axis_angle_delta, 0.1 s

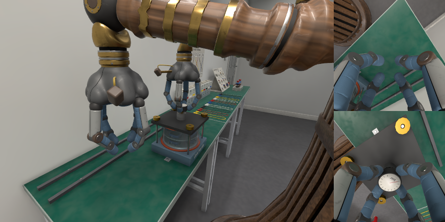R 433 3 1008, 0 0 -100, 25 -97 0, 43, tips 0 -31 179, 32 0 179, 0 32 179, -31 0 179. L 422 334 1005, 0 0 -100, -8 100 0, 38, tips 0 29 179, 28 1 179, 0 -28 178, -29 0 179. Camera 155 545 1205, 51 -79 -34, -84 -55 1

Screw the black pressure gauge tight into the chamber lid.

right position: 0.1 0.0 0.0; rotation: 0.00 0.00 -1.00 22.5; gripper: 2.9; thumb: 0.0 0.3 -0.1; index: -0.4 0.0 -0.1; middle: 0.0 -0.4 -0.1; ring: 0.4 0.0 -0.1
left position: 0.0 0.0 0.0; gripper: 3.8; thumb: 0.0 0.0 0.0; index: -0.1 0.0 0.0; middle: 0.1 0.1 0.0; ring: 0.0 0.0 0.0
